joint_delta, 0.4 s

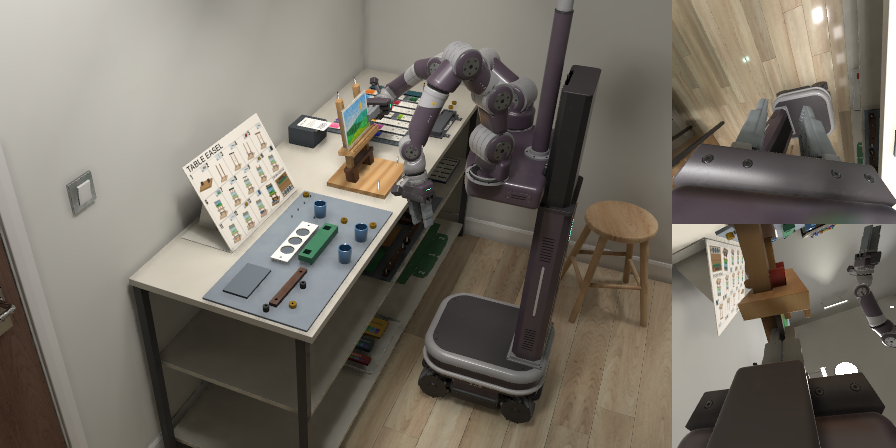R joints 15 62 32 39 -100 -100 -125, 563 -99 987, 2 100 0, -99 2 17, 5. L joints 47 7 25 124 -27 33 -142, 192 411 948, -25 9 -96, 84 -47 -27, 40. Torso joints 701. Base. Camera -269 2119 2112, 33 -76 -56, -92 -40 0

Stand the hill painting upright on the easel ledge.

R500505499497501499498495 L499500500499500501501500 B500500500
